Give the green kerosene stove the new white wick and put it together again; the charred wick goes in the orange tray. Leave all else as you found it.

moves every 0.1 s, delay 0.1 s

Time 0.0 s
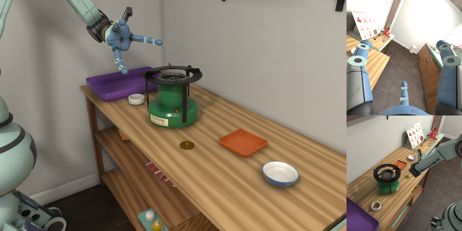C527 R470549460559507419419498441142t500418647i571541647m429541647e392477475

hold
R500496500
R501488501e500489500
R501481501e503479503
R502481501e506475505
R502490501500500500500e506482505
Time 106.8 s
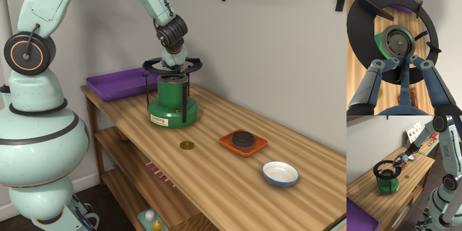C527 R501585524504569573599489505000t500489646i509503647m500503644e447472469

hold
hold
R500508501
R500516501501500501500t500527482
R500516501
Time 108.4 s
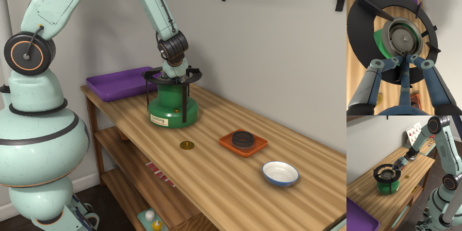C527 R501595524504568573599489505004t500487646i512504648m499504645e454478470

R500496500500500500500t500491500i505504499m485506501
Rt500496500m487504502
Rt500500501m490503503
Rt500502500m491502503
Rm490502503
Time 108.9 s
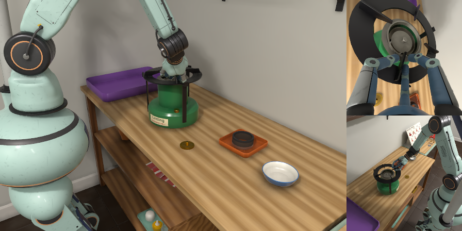C527 R501593524504568573599489505020t500479646i517509647m489509644e453477470

Rt500501500i499501500m489502504
Rm488501504
R500500500m488501504
R500490500m487501504
R500479499t500494500i505503500m482504503
R498473498t500482500i515509500m481510500
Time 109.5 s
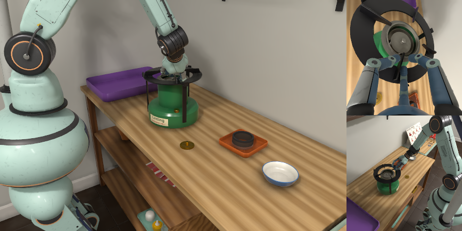C527 R501590524504568573599489505025t500481647i516510647m478510648e452476470

R495470497t500472500i525514500m481514498
R490466494m487511498
R485462491
R483459489i505503499m498502499
R483460489
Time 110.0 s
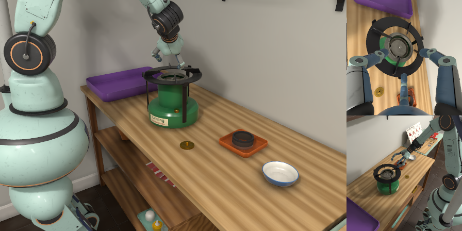C527 R496571521504568573599489504079t500453647i541523647m458524647e437466466

R487468491
R491477494
R496488497
hold
R500500500
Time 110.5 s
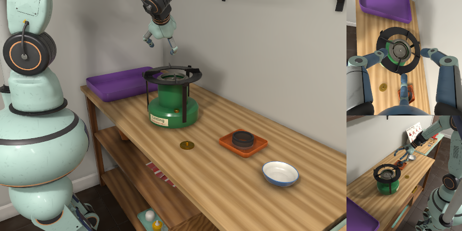C527 R490558517504568573599489505080t500452647i541524646m458524646e422460462

hold
hold
hold
hold
hold
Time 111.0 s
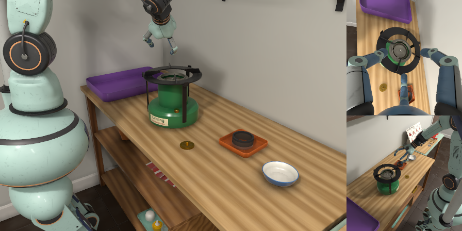C527 R490558517504568573599490505080t500452647i541524646m458524646e422460462

hold
hold
